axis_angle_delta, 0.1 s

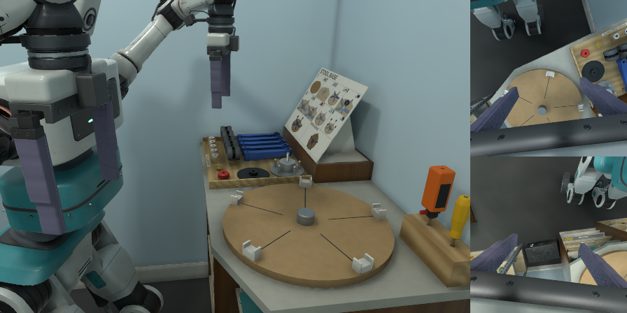R 300 -330 1122, 0 0 -100, 0 100 0, 128. L 385 216 1127, 0 0 -100, 0 100 0, 128. Base. Camera 554 -707 1350, -13 91 -39, 99 14 0

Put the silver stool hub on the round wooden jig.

right position: 0.0 0.0 0.0
left position: 0.0 0.0 0.0; rotation: 0.02 -1.00 0.04 0.1
base: 5.0 -0.1 -1.8
